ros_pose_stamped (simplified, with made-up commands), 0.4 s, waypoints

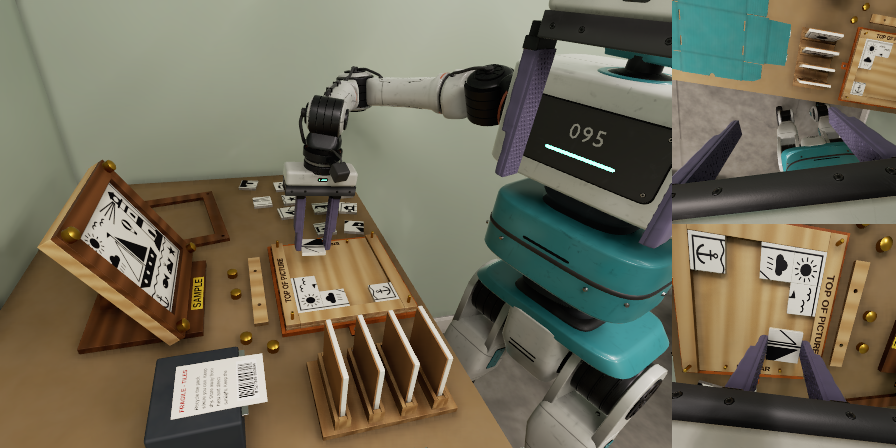R 392 -313 932, 7 -3 -100, 94 -32 8, 47. L 358 105 1237, 0 0 -100, 0 -100 0, 128. Base. Camera 708 259 1391, -46 -71 -53, -85 52 5
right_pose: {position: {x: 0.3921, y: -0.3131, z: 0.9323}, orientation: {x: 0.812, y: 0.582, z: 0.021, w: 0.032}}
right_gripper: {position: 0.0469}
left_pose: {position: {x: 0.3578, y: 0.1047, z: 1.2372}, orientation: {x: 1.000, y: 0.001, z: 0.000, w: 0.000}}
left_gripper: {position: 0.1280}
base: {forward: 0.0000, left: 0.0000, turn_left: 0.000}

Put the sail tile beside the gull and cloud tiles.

right_pose: {position: {x: 0.3880, y: -0.2486, z: 0.9191}, orientation: {x: 0.803, y: 0.594, z: 0.027, w: 0.039}}
right_gripper: {position: 0.0371}
left_pose: {position: {x: 0.3579, y: 0.1048, z: 1.2371}, orientation: {x: 1.000, y: 0.001, z: 0.000, w: 0.001}}
